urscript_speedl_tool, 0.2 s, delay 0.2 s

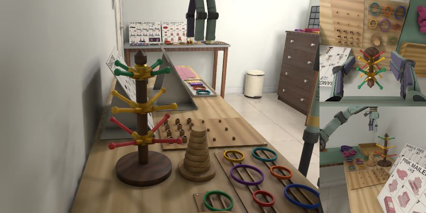R 89 46 638, -1 100 -1, 20 -1 -98, 90. Base. Camera 399, 0 34 94, 100 0 0

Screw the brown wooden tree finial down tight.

speedl(in_tool([0.001, -0.001, 0.000, 0.00, 0.00, 0.00]), a=5)
rq_move(64)
set_base([0.000, 0.000, 0.00])
